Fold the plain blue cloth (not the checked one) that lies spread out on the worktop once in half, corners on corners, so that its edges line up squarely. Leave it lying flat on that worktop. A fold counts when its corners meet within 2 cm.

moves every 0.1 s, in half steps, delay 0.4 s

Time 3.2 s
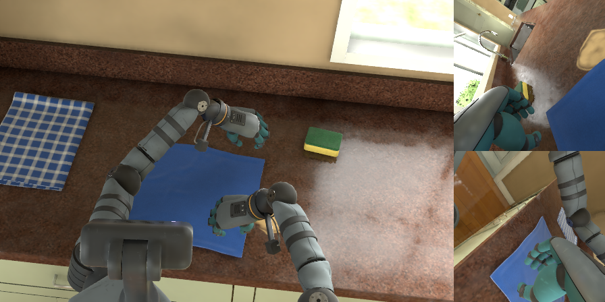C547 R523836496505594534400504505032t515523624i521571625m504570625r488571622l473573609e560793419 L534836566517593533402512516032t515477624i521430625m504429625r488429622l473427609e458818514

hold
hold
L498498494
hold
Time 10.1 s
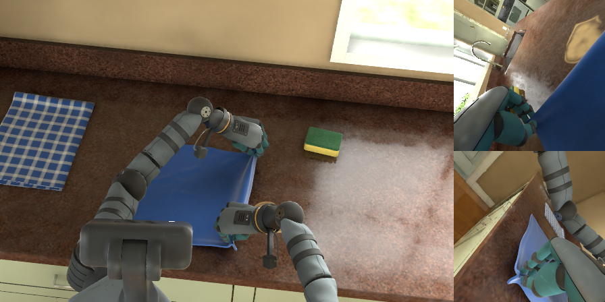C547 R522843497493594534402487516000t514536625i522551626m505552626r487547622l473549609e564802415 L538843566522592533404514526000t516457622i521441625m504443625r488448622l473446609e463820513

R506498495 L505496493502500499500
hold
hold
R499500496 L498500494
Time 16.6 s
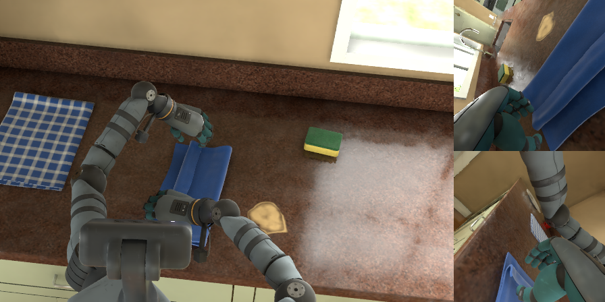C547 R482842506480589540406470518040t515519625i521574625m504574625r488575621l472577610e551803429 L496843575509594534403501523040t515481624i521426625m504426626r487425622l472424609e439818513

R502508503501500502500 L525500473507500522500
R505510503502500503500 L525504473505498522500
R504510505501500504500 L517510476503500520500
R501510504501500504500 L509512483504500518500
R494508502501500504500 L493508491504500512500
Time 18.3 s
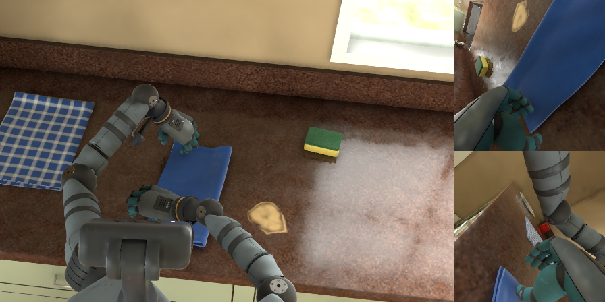C547 R469845512471586542409461517040t515519625i521574625m504574625r488575621l472577610e543809435 L484845572485591540406475522040t515481624i521426625m504426626r487425622l472424609e433816512

R552430479499500493500 L490432500497500490500
R570436475498500491500 L494438502497500487500
R574446475498500491500 L497446502497500487500
R565460476498500494500e526470475 L497460500498500491500
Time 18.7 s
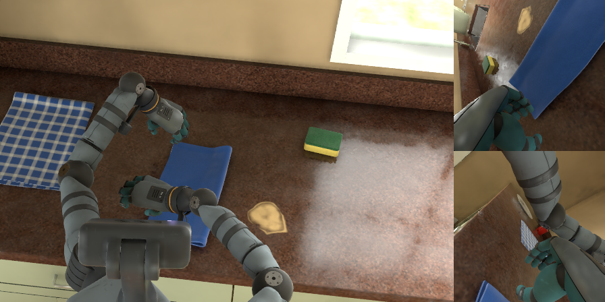C547 R467837512471586542409462517040t515519625i521574625m504574625r488575621l472577610e541803436 L479838573488591539405477522040t515481624i521426625m504426626r487425622l472424609e433813513

R552474479499500496500 L500474497501500494500
R530488486 L500488497
R508496494499500498500 L499496496
hold
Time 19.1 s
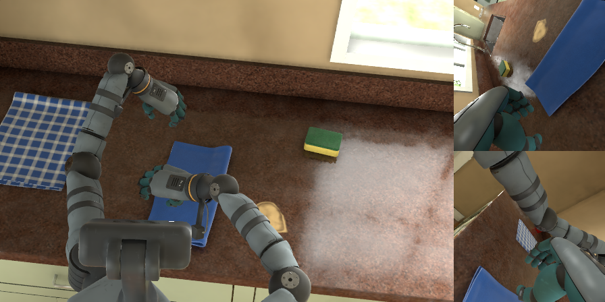C547 R482822508478588541407468518040t515519625i521574625m504574625r488575621l472577610e549793429 L478823575497593537403488523040t515481624i521426625m504426626r487425622l472424609e437807514

hold
hold
hold
hold
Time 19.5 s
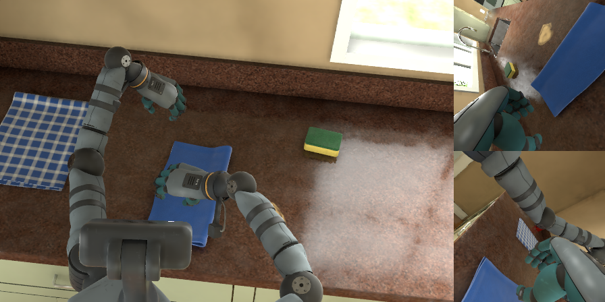C547 R489819505479589541406470518040t515519625i521574625m504574625r488575621l472577610e552790426 L478819575500593537403490523040t515481624i521426625m504426626r487425622l472424609e438805514

hold
hold
hold
hold
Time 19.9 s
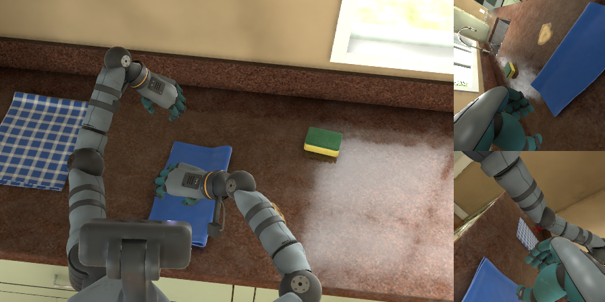C547 R489819505480589540406470518040t515519625i521574625m504574625r488575621l472577610e552790426 L478819575499593537403490523040t515481624i521426625m504426626r487425622l472424609e438805514

hold
hold
hold
hold
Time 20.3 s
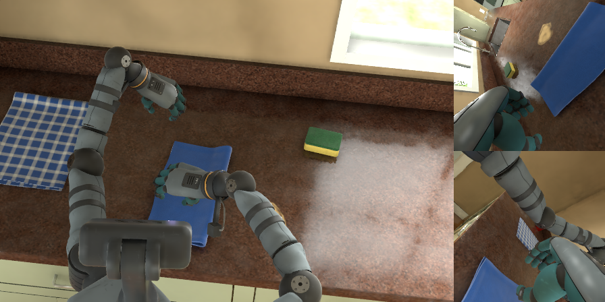C547 R489819505480589540406470518040t515519625i521574625m504574625r488575621l472577610e552790426 L478819575499593537403490523040t515481624i521426625m504426626r487425622l472424609e438805514

done
